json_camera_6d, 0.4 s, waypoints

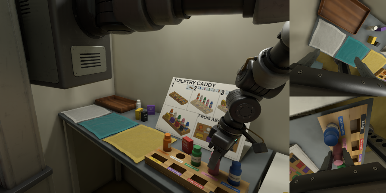R 221 207 548, -17 89 43, -70 19 -68, 31. L -308 -185 1082, 1 96 26, 87 12 -47, 110. Camera 1219, -1 -96 -27
{"right": {"position": [0.221, 0.207, 0.548], "rotation": [0.688, 0.422, -0.590, -0.704, 0.195, -0.683], "gripper": 0.031}, "left": {"position": [-0.308, -0.185, 1.082], "rotation": [0.486, -0.235, 0.841, 0.874, 0.121, -0.471], "gripper": 0.110}}

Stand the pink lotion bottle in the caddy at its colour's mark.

{"right": {"position": [0.221, 0.207, 0.548], "rotation": [0.689, 0.422, -0.590, -0.704, 0.195, -0.683], "gripper": 0.048}, "left": {"position": [-0.308, -0.185, 1.082], "rotation": [0.486, -0.236, 0.841, 0.874, 0.121, -0.471], "gripper": 0.110}}
